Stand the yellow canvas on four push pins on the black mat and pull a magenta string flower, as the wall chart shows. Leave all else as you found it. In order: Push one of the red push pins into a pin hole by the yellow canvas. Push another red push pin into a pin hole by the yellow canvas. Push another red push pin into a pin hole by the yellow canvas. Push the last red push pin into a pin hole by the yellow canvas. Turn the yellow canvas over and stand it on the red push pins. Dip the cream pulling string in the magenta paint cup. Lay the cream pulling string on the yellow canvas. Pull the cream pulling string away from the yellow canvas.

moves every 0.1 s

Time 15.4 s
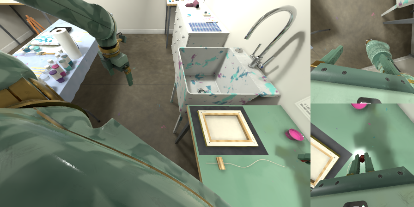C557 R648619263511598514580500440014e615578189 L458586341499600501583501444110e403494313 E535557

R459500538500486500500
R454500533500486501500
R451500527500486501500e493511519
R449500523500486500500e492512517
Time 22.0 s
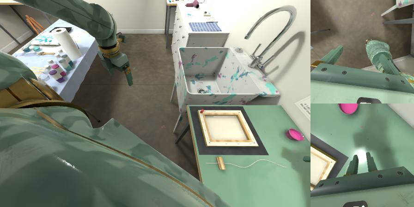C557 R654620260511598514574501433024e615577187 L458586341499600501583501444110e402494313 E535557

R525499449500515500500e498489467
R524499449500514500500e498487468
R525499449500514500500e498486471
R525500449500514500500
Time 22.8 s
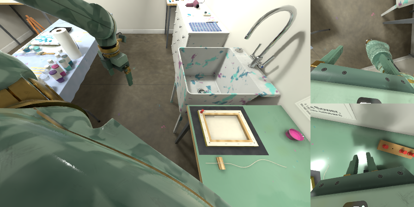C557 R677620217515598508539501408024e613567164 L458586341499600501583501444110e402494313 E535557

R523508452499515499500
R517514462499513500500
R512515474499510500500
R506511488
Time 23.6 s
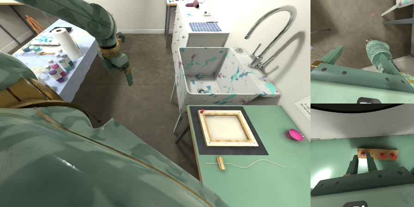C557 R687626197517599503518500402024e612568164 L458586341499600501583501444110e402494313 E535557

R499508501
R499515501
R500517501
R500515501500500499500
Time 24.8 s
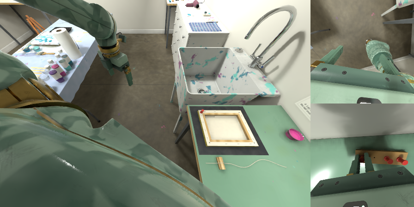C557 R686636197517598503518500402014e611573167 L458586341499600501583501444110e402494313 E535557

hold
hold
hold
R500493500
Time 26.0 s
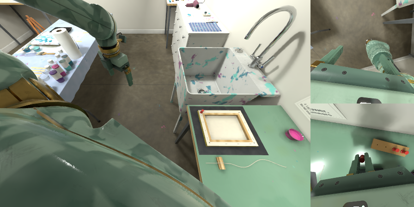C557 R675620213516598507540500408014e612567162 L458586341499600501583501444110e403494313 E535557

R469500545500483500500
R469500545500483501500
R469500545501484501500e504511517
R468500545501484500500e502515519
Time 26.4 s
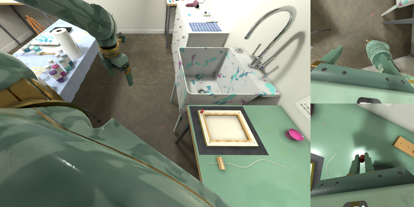C557 R662620232514598510560499420014e613569167 L458586341499600501583501444110e403494313 E535557

R467500544500483500500e502514521
R466499542500483500500e502512522
R463500540501484501500e501513521
R458500534501484501500e499512517
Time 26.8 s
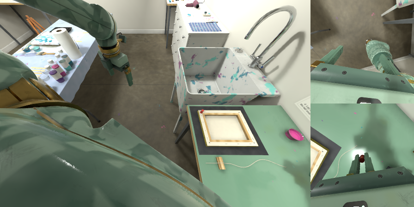C557 R647620250511598513578499438014e614575176 L458586341499600501583501444110e403494313 E535557

R454500527500483500500e498510512
R450500519500483500500e497508506
R448500512500484501500e496507502
R447501507500484501500
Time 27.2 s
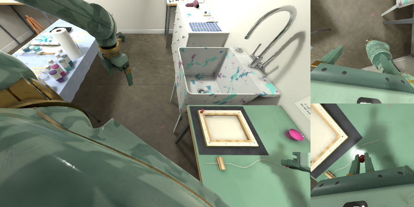C557 R625619258508598516591499459014e612579179 L458586341499600501583501444110e403494313 E535557

R446502504500484501500
R446504506500484501500
R447506511499483501500e493516515
R449508517499483501500e490522524
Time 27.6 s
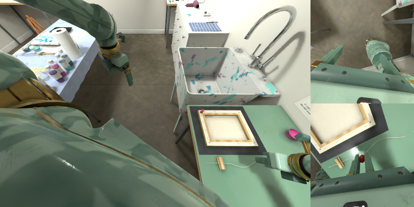C557 R605621261504598517598499479014e610583182 L458586341499600501583501444110e403494313 E535557

R452508521500484500500e488523529
R454509525500484500500e486522533
R455510528500484501500e483521536
R456511529500484501500e480519537
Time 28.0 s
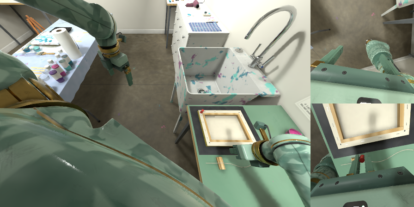C557 R582625271499599517600500506014e604593196 L458586341499600501583501444110e403494313 E535557

R458511529500485500500e479517536
R466508524501487500500e482513529
R476506517501490500500e486509520
R487503508
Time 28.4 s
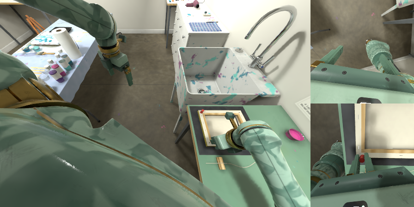C557 R567629281496599517597499526014e596598209 L458586341499600501583501444110e403494312 E535557

hold
hold
hold
R501505499
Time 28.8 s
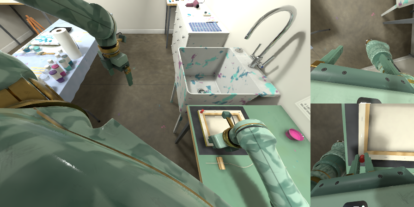C557 R566629282496598517596500526014e595599210 L458586341499600501583501444110e402494313 E535557

R500510498
R500510498
R500507499
R500506499
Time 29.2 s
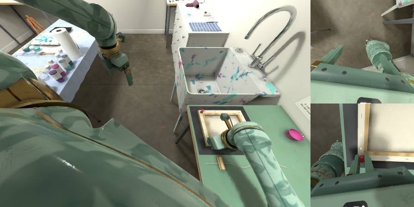C557 R566633282496598517596500526014e594600208 L458586341499600501583501444110e402494313 E535557

R500505500
hold
hold
hold
R501506500
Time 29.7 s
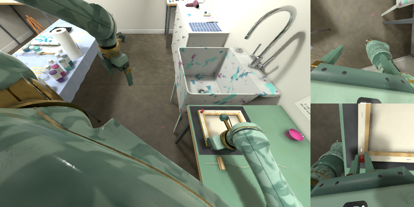C557 R566634282496598517596500526014e593600207 L458586341499600501583501444110e403494313 E535557

R501510500
R501512500
R501513499
R500511499499500500500
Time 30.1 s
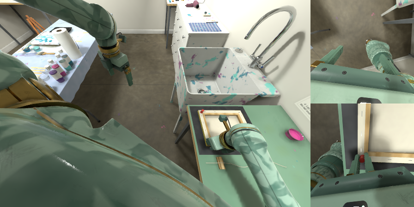C557 R566636282495598518596500526014e593601206 L458586341499600501583501444110e403494313 E535557

hold
hold
hold
R500505499
R500501499499500500510
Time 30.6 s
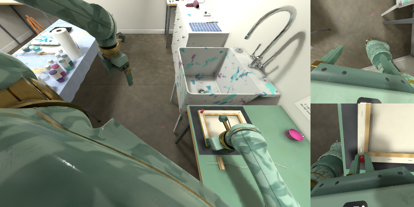C557 R566636282496598517596500526015e593601206 L458586341499600501583501444110e403494313 E535557

R500500499
hold
R500500500
R500498500e497501500
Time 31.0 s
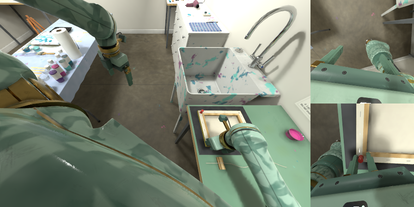C557 R566636282496599517596500527024e593601207 L458586341499600501583501444110e403494313 E535557

R500487500
R501476498
R510473491500503500500
R520476483501508500500
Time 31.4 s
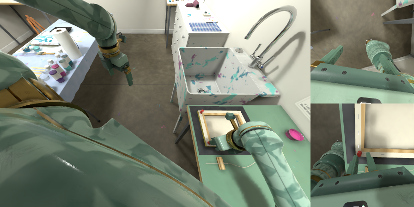C557 R569627279496598517597500523024e597598207 L458586341499600501583501444110e403494313 E535557

R530482474501512500500e521485472
R537488466500514501500e520484460
R541491464500515501500e518481455
R542492464499516500500e516477454
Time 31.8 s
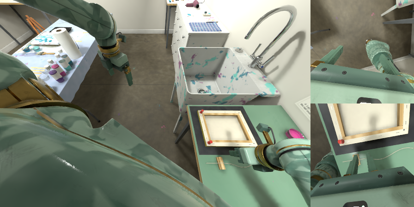C557 R583622267499598519600500505024e605591192 L458586341499600501583501444110e402494313 E535557

R541492463499516500500e513473454
R541491463500515500500e510470453
R541491463500515500500e507467455
R541492463499515500500e505464457
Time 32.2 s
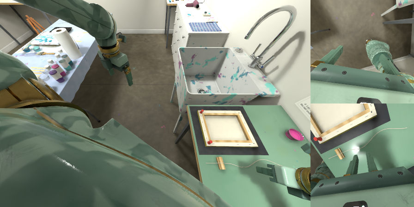C557 R603618250503598518598501479024e610578172 L458586341499600501583501444110e402494313 E535557

R540492464499516500500e502463460
R540491464500516499500e497465464
R541491464500515499500e490477469
R541491464499515500500e484494475
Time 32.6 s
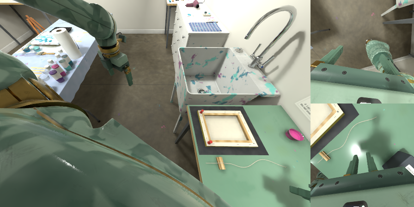C557 R621614235507598517590501457024e609564156 L458586341499600501583501444110e402494313 E535557

R541493463499516500500
R541494463499516499500
R541495462499516499500
R541496462499516500500
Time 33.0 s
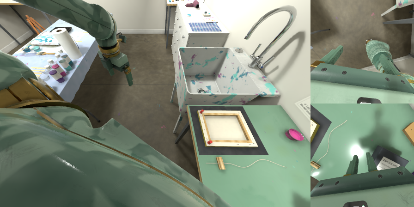C557 R639612220511598514578501437024e601566148 L458586341499600501583501444110e402494313 E535557

R542497462500516500500e492506496
R541498462499516500500e495506499
R541500462499516500500
R541500462499516500500
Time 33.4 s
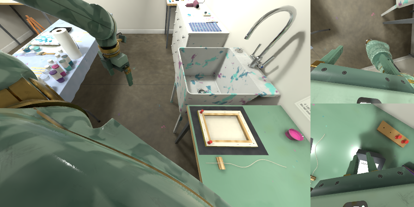C557 R657611204513599511561501421024e599568147 L458586341499600501583501444110e402494313 E535557

R541501462499516499500
R541501463500516499500
R540504463500516500500
R540509463499516500500
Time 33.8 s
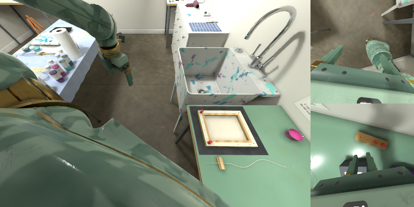C557 R675612188515599508541501409024e603566149 L458586341499600501583501444110e402494313 E535557

R535520467499517500500
R528530473499517499500e510505514
R516533484499513499500
R506530494500509499500
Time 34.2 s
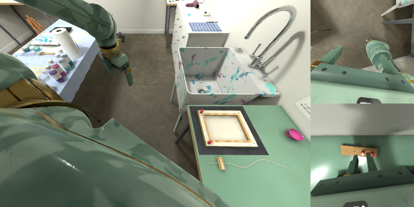C557 R685623179516599504521500402024e607566155 L458586341499600501583501444110e402494313 E535557

R500518499500505499500
R498508500
R499502501
hold
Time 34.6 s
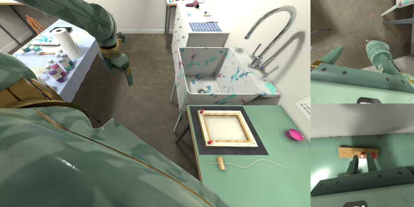C557 R685626179517598504518500402024e607568155 L458586341499600501583501444110e402494313 E535557

R500501500
R499508500500501500500
R498515501499501501500
R498517501
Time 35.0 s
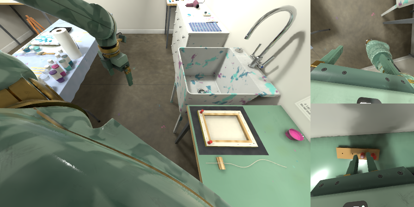C557 R685630179516599503517500402024e607569157 L458586341499600501583501444110e402494313 E535557

R499515501500500500500
R500513500
R500512500
R500507500
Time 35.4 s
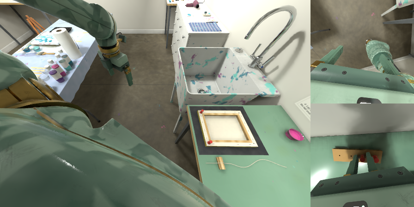C557 R685636179516599503517500402024e607571158 L458586341499600501583501444110e402494313 E535557

hold
hold
R499500499500500500475
hold
R500500500
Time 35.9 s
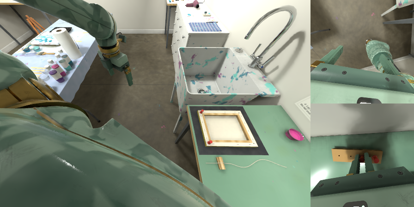C557 R685636179517599503517500402015e607571158 L458586341499600501583501444110e402494313 E535557

hold
hold
hold
R500492500
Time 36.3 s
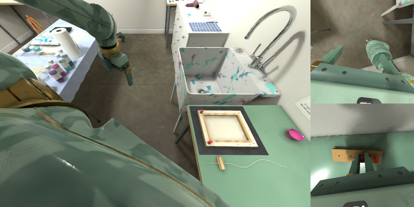C557 R685636179516599503517500402014e607571159 L458586341499600501583501444110e402494313 E535557

R499483500
R498473503
R496467509500499500500
R490471525500495500500
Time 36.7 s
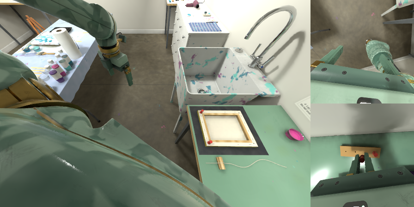C557 R684625182517598503519500402014e607567155 L458586341499600501583501444110e402494313 E535557

R483478541500492500500
R480482549500492500500
R480484550500492501500
R480485550501491501500
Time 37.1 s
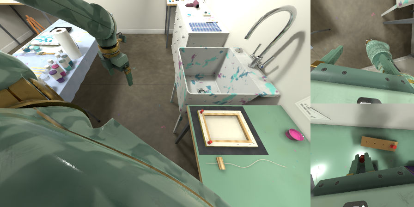C557 R675617203517598504531499405014e609564155 L458586341499600501583501444110e403494313 E535557

R479486551501491501500
R479488552501491500500e514488513
R479489551501491500500e514491517
R479491551501491501500e513499522
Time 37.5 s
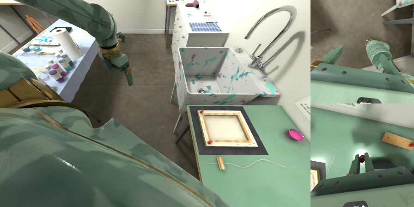C557 R666612224516599506543499410014e614559160 L458586341499600501583501444110e403494313 E535557

R479493551501491501500e511511527
R479496552501491500500e508521532
R479498552501491500500
R479498552501492500500
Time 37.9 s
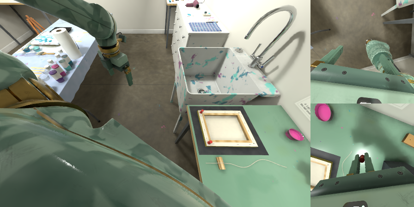C557 R656611246514599509554500416014e618565174 L458586341499600501583501444110e402494313 E535557

R479499552501492500500
R479500552500491500500
R479501551500491500500
R479503551501492500500e495516545
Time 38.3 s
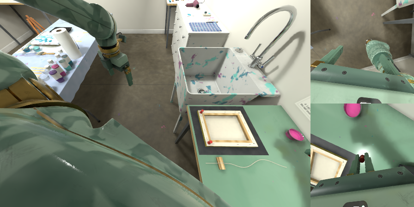C557 R647611268513599511565500424014e619572193 L458586341499600501583501444110e402494313 E535557

R479505551501492499500e492515546
R479508550501491499500e490512545
R479511550500491500500e488510545
R479514549501492500500
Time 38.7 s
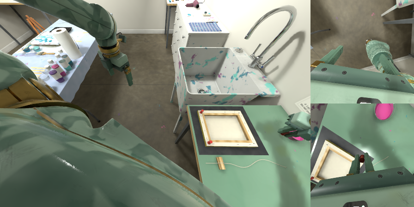C557 R639614288512599512573500432014e614577213 L458586341499600501583501444110e403494313 E535557

R480516549501492500500
R481518548501491500500
R480519547501491499500
R480520547501492499500
